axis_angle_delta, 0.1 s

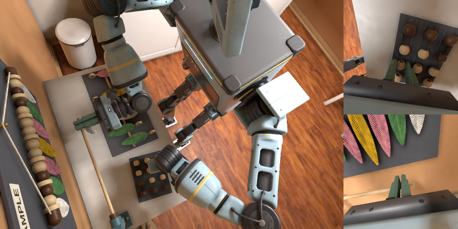R 582 -6 233, 99 -8 -11, -9 -100 -1, 5. L 383 227 23, -1 1 -100, 96 -27 -1, 23. Base. Camera 549 265 919, -34 -22 -92, -84 51 19

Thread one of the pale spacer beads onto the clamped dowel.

right position: 0.0 0.1 0.0; rotation: 0.19 0.20 0.96 0.1; gripper: 2.0
left position: 0.0 0.0 0.0; gripper: 0.0
